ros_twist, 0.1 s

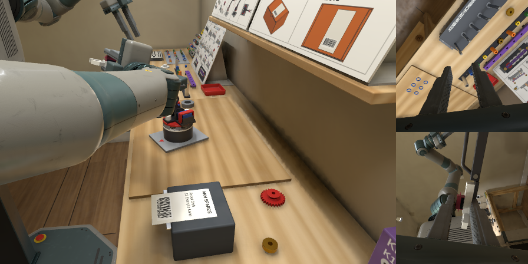R 379 -27 279, -46 89 0, -30 -15 -94, 28. L 372 548 247, 37 2 -93, 55 80 24, 36. Camera 522 -689 433, 9 88 -47, 99 -10 0

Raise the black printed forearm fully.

right_twist: {linear: {x: 0.000, y: 0.001, z: 0.000}, angular: {x: 0.00, y: 0.00, z: 0.00}}
right_gripper: {position: 0.046}
left_twist: {linear: {x: 0.000, y: 0.001, z: 0.000}, angular: {x: 0.00, y: 0.00, z: 0.00}}
left_gripper: {position: 0.036}
